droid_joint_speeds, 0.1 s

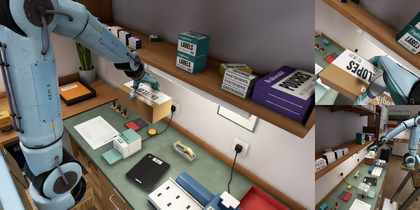R joints -6 0 12 130 -9 11 23, 632 101 1353, 2 14 -99, 100 9 3, 96, tips 15 -16 120, 21 113 120, 4 111 124, -12 112 119, -28 106 101. Torso joints 876. Camera 101 -554 1837, 58 61 -54, 74 -67 4

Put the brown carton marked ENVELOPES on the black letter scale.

[0.30, 0.44, 0.14, 0.27, -0.06, -0.71, -0.20, 0.00, 0.000, 0.000, 0.000, 0.000, 0.000, 0.000, 0.000, 0.000, 0.000, 0.000, 0.000, 0.000, 0.000, 0.000, 0.000, 0.000]
